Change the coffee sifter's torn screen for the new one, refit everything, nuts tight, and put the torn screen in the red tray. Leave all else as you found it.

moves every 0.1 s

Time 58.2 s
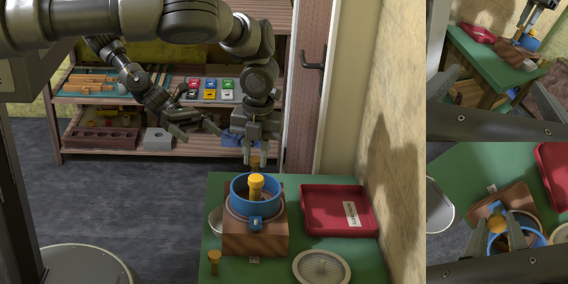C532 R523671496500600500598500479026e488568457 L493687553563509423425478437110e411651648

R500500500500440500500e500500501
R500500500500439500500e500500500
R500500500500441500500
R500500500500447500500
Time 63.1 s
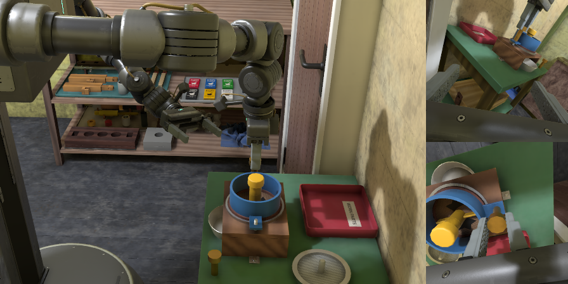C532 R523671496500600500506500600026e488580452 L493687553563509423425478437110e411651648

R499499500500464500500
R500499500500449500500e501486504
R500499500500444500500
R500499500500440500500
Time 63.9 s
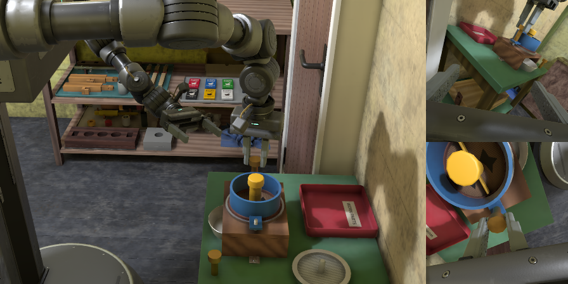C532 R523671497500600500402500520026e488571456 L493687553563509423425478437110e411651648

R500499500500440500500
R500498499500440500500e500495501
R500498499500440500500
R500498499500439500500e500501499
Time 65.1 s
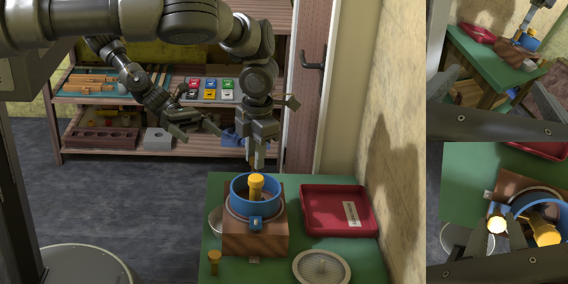C532 R523671496500600500555500416026e488569457 L493687553563509423425478437110e411651648

R501497500500440500500e500499501
R501497500500440500500e500499501
R501497501500439500500e500499501
R501497501500440500500e500499501
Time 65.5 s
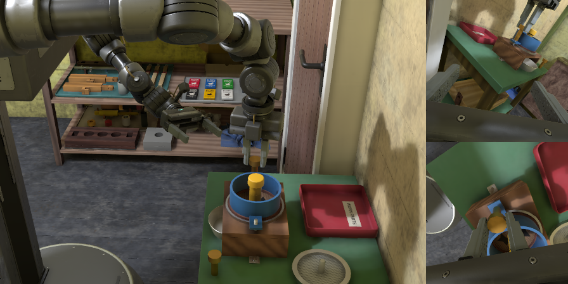C532 R523671496500600500598500479026e488568456 L493687553563509423425478437110e411650648

R500497501500440500500e499497501
R500498501500439500500e499495502
R500499500500440500500
R500498500500448500500
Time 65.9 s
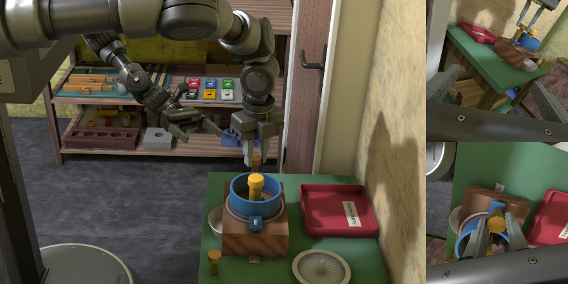C532 R523670497500600500585500553026e487567458 L494687553563509423425478437110e411651648

R500499500500459500500
R500500500500475500500
R500500500500489500500
hold
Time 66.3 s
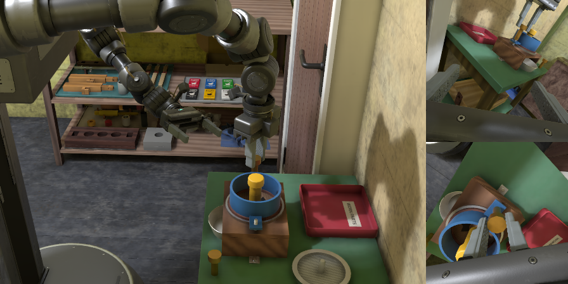C532 R523670497500600500566500576026e487564460 L493687553563509423425478437110e411651648

hold
R500495500
R499490500500502500500
R498485502500506500500
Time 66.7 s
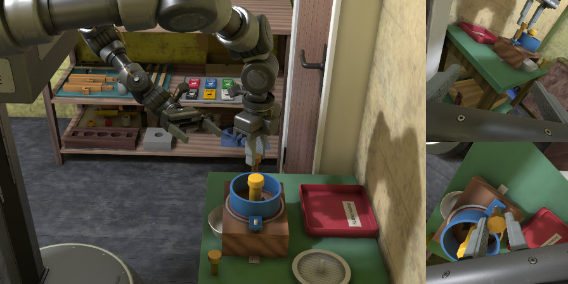C532 R523668497500600500567500575026e487563459 L493687553563509423425478437110e411651648

R496485505500511500500
R491494512500516500500
R486506518500519500500
R482518524500521500500
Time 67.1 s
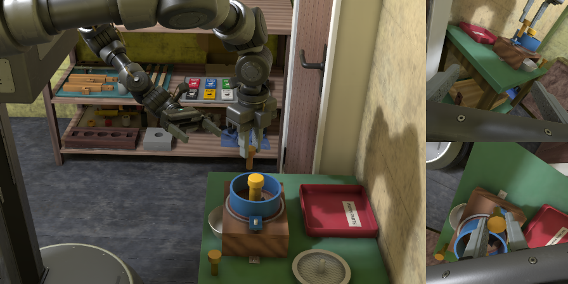C532 R519667501500600500580500559026e487562460 L493687553563509423425478437110e411651648

R481523526500521500500
R480525527500521500500
R480525527500520500500
R480526526500521500500
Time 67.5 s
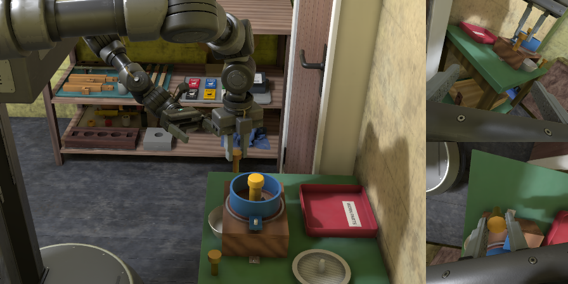C532 R513675510500600500592500539026e488571465 L493687553563509423425478437110e411651648

R482526524500520500500
R487527516500518500500
R492526509500515500500
R497522504501509500500
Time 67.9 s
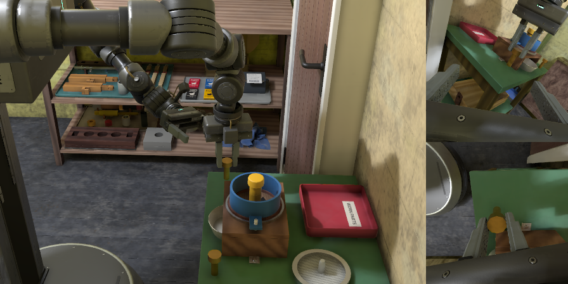C532 R508685517500600500599500516026e487581470 L493687553563509423425478437110e411651648

R499516501
R500509500500501500500
hold
hold
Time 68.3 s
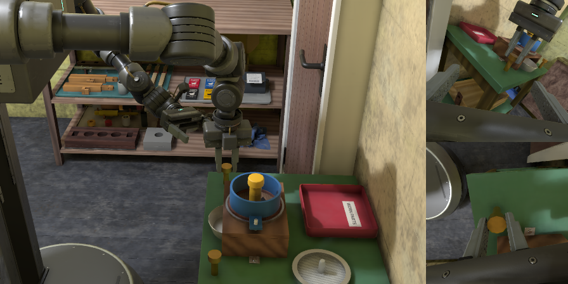C532 R508690517500600500599500512026e487585471 L493687553563509423425478437110e411651648

hold
R500502499
R500504499
R500506499
R500505499
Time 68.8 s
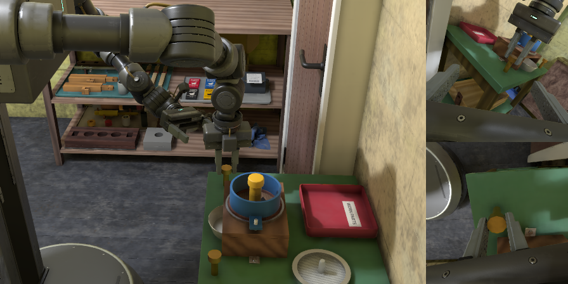C532 R508691517500600500599500512026e487586471 L493687553563509423425478437110e411651648

R500504499
hold
hold
R500502500500500500513
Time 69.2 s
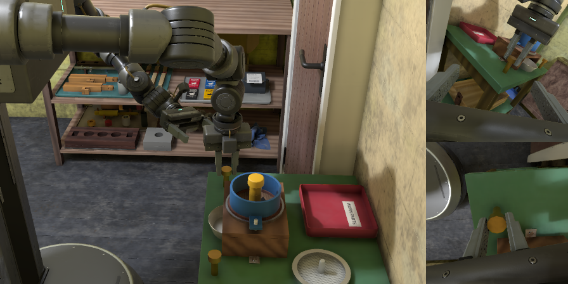C532 R508692517500600500599500512026e487586471 L493687553563509423425478437110e411651648

hold
hold
R500500500
hold
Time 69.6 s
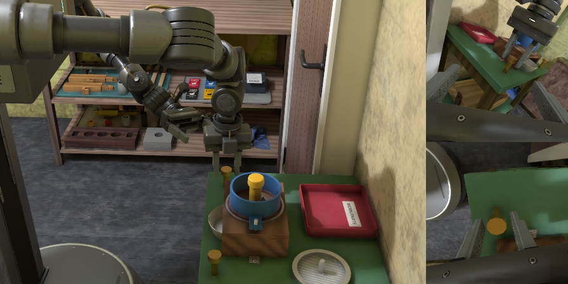C532 R508692517500600500599500512039e487587471 L493687553563509423425478437110e411651648

hold
hold
R500494499
R500488499
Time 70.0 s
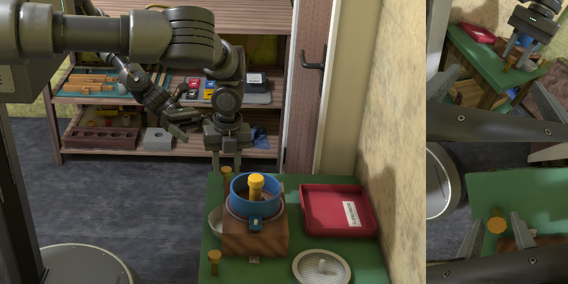C532 R508691517500600500599500512039e487586471 L493687553563509423425478437110e411651648

R500480500501503500500
R500476500503506500500
R500476499506511500500
R501479496508516500500
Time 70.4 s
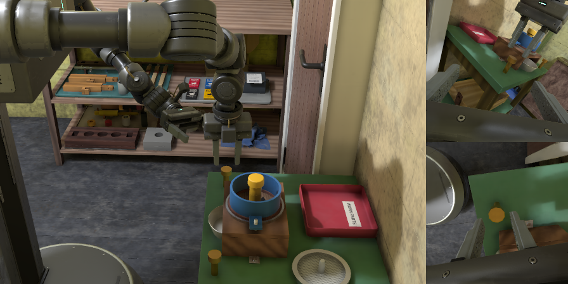C532 R508683517500600505600500502039e488581466 L493687553563509423425478437110e411651648

R502483492510518500500
R503484489510519499503
R503486485510519499500
R503488484509519498500
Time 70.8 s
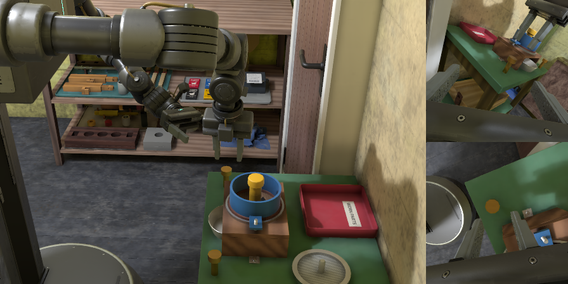C532 R509678513503599516598500481042e488580452 L493687553563509423425478437110e411651648

R504489482509519498500
R505488482509518497500
R505488481509518496500
R505488482509518496503
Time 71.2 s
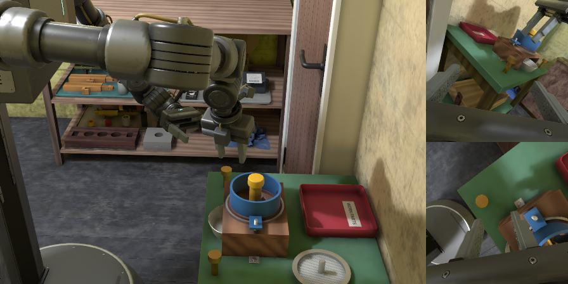C532 R511673505514596526589500455042e485580436 L493687553563509423425478437110e411651648

R505489481509519495500
R506488481508519495500
R506488480508519494500
R506487481507518494500
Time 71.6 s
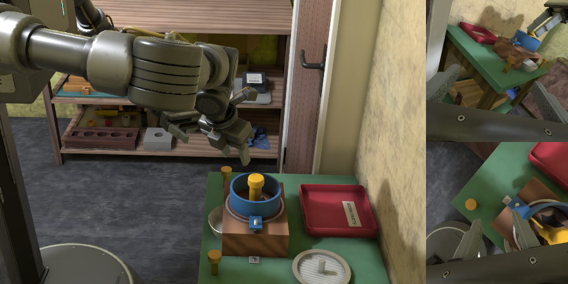C532 R513668498527591531576500435045e481581422 L493687553563509423425478437110e411651648

R506488481507518493500
R506488480506518493503
R506488479506519492500e488500478
R506487479506519492500e489498481
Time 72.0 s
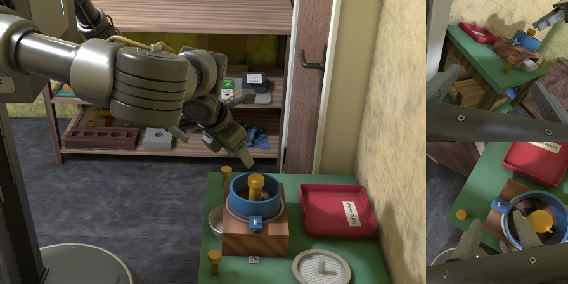C532 R515663491543585530558500418048e476582413 L493687553563509423425478437110e411651648

R506487479505519492500
R506488479505519492500
R506487479504518491500
R506488478503518491500
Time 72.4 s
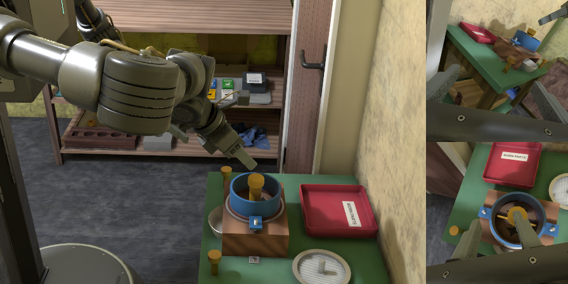C532 R517659483558578523537500407048e473582408 L493687553563509423425478437110e411651648

R505489480502517492500
R505490483502515493500
R503493488501510495500
R502495492500506496500
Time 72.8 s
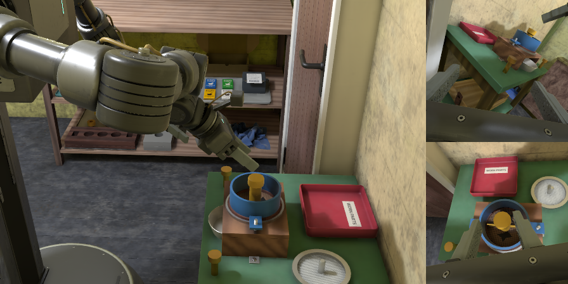C532 R519655477568572514520500402048e472581407 L493687553563509423425478437110e411651648

R501498496500503498500
hold
hold
R502505500
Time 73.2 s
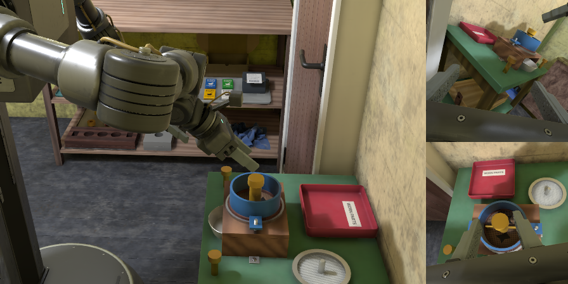C532 R519655476569571513518500402048e473581407 L493687553563509423425478437110e411651648

R503511500
R506521501
R508529501e497522499
R509530501
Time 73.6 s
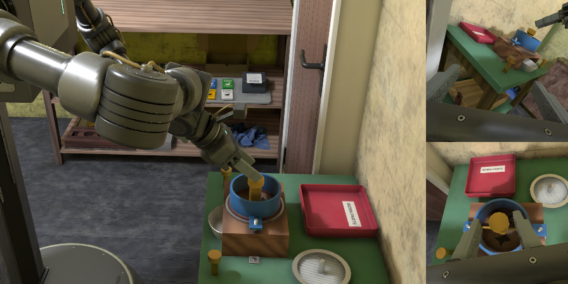C532 R522663477569572513518500402048e472587407 L493687553563509423425478437110e411651648

R508525501
R505518501
R503512501
R502506501
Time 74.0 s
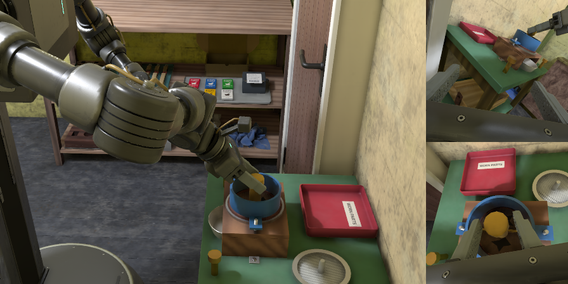C532 R524670477569571513518500402048e471592407 L493687553563509423425478437110e411651648

hold
hold
R500500500500500500479
hold
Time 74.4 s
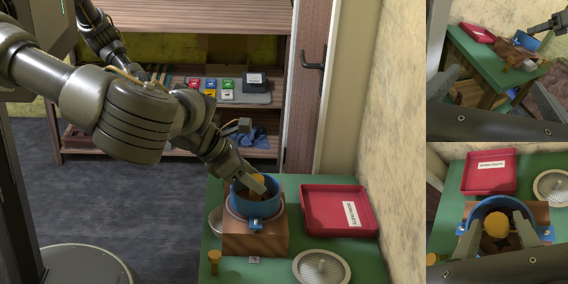C532 R524670477569571513518500402045e471593407 L493687553563509423425478437110e411651648

hold
hold
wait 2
R500495500
R500488500
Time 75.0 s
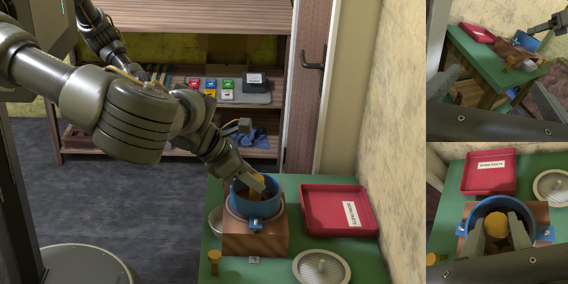C532 R524670477569572513518500402033e471593407 L493687553563509423425478437110e411651648

R500475500
R499466498
R497459490
R494461479e490468483
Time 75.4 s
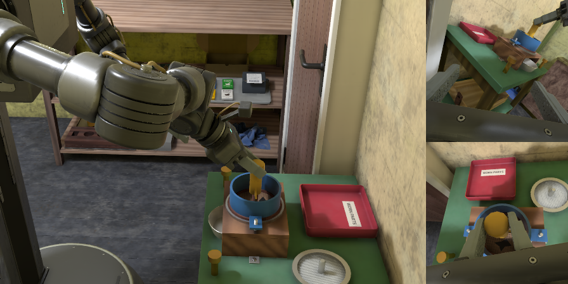C532 R524661477569571513519500402033e472585406 L493687553563509423425478437110e411651648

R489477464e477479467
R485495452e461497455
R483508445e449512448
R483511443e443514450
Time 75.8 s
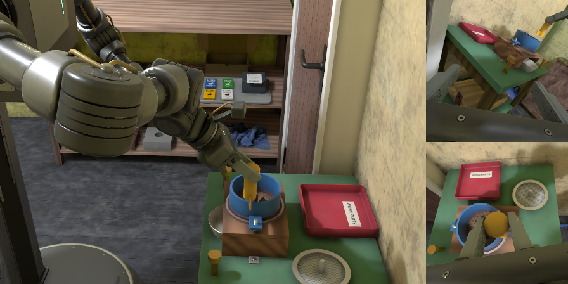C532 R519654460569572513518500402033e459582391 L493687553563509423425478437110e411651648

R484516447e444515456
R485522453e448516464
R488530463e460519478
R492534473
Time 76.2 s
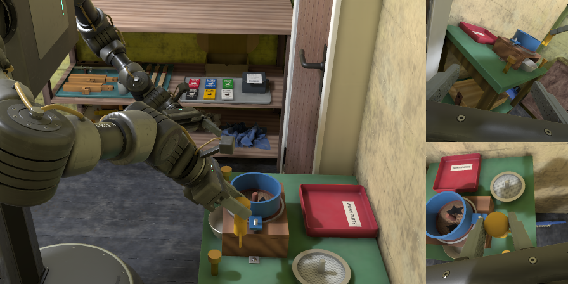C532 R513662442569572513518500402033e441587378 L493687553563509423425478437110e411651648

R495538483
R497539491
R498540496
R499538499
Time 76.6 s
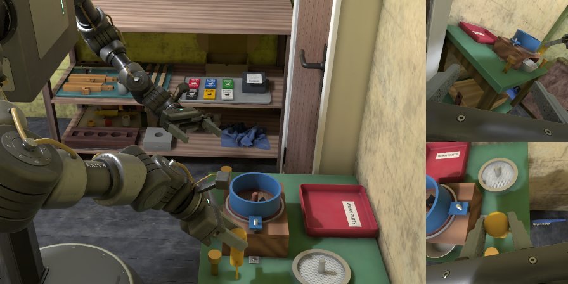C532 R512677437569572513518500402033e437596377 L493687553563509423425478437110e411651648

R499530500
R499519501
R499509501
R500504500
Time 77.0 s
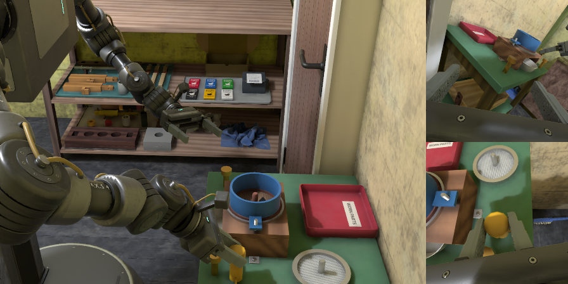C532 R512686437569571513518500402033e437601379 L493687553563509423425478437110e411651648

R500500500
hold
hold
hold
R500502501
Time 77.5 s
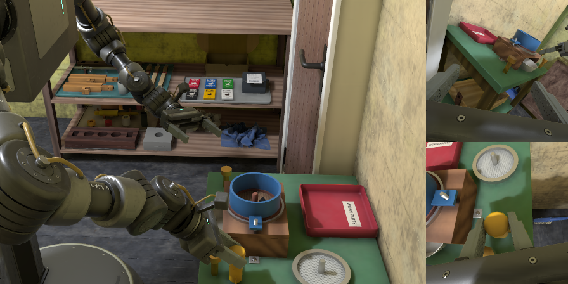C532 R512686437569571513518500402033e437601379 L493687553563509423425478437110e411651648

R500504501
R500506501
R501506500
R500504500
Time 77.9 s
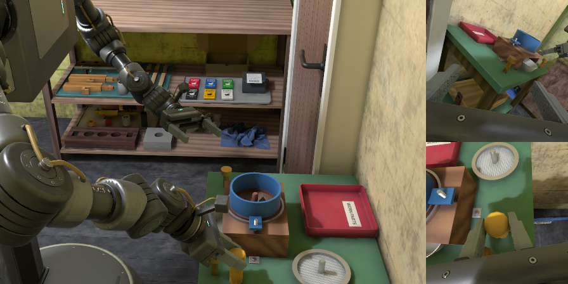C532 R512688438569571513518500402034e438603379 L493687553563509423425478437110e411651648

hold
hold
R499502500500500500515
hold
hold
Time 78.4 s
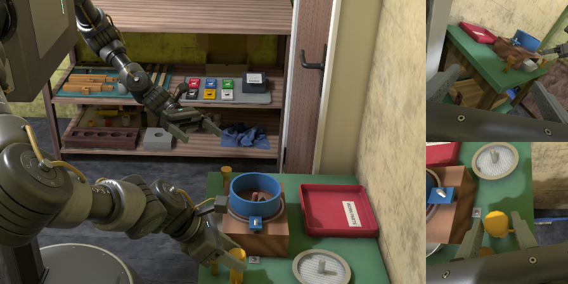C532 R512688438569571513518500402048e438603379 L493687553563509423425478437110e411651648

hold
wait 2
R499495500
R497489499e499490496
R494479499500499500500
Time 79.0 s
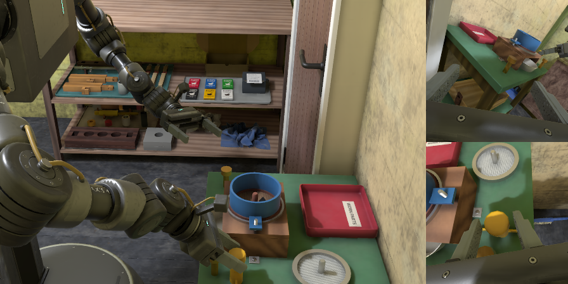C532 R512686438569571513518500402048e437602379 L493687553563509423425478437110e411651648

R492472500500496500500
R492472503500490500500
R494476507500484500500
R496482513500480500500
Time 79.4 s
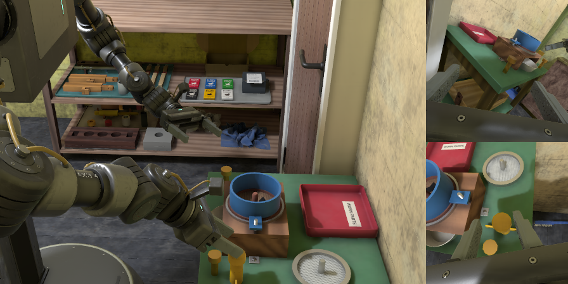C532 R509677439567571520529500404048e433595375 L493687553563509423425478437110e411651648

R499485518500479500497
R500488523501479500500
R502489525501480499500
R501490527501480499495
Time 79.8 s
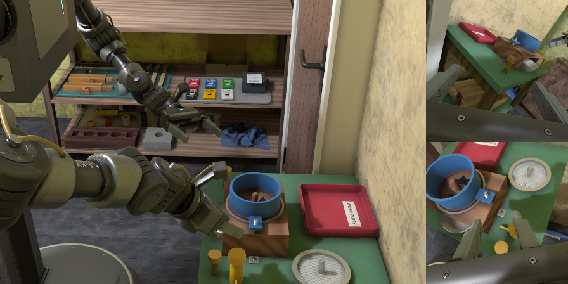C532 R508672445561571536551500414045e434592375 L493687553563509423425478437110e411651648

R502491527500480499490
R501491527500479500500
R501491527500479500495e518491508
R500490526501479500500
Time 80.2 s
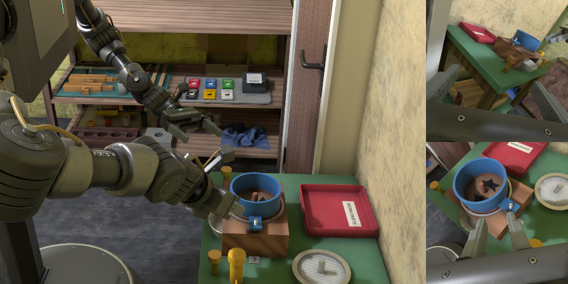C532 R509669455550570551571500430030e439590377 L493687553563509423425478437110e411651648

R500491526501479500496
R500490525501480500500
R501490526501480500500
R500490525501480500500
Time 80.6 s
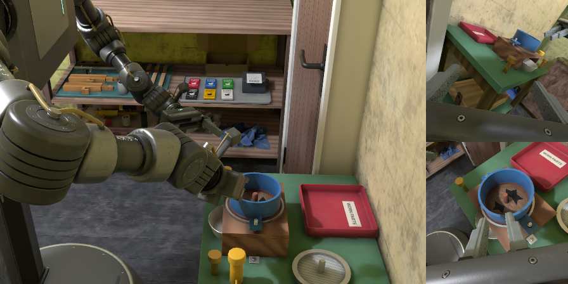C532 R509665466533569564589500454026e447588381 L493687553563509423425478437110e411651648

R500491525501480499500
R500492522500482500500
R500493519500484500500
R500494513500489500500
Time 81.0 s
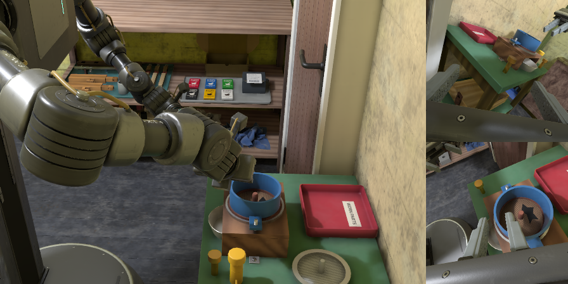C532 R509662474517569570597500477026e455586387 L493687553563509423425478437110e411651648

R499497508500493500500
R500498504
hold
hold
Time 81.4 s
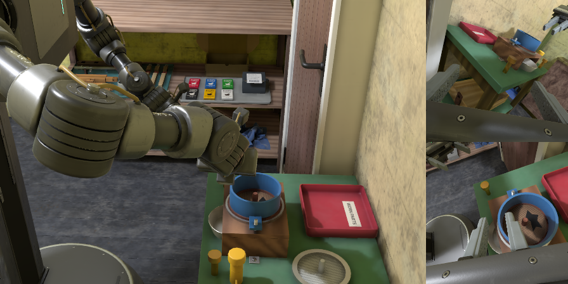C532 R509661477512569571599500483026e457585389 L493687553563509423425478437110e411651648

R500500500
hold
R500503501
R500507502
R500516505
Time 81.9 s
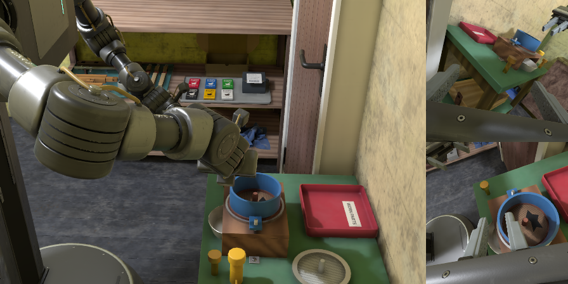C532 R509662477512569571599500483026e457586390 L493687553563509423425478437110e411651648

R501526507
R501531509e510516512
R502528508
R501522507
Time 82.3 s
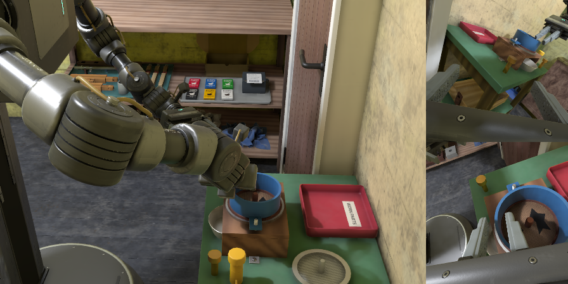C532 R510673480512569571599500483026e460591393 L493687553563509423425478437110e411651648

R501515505
R500509504
hold
hold
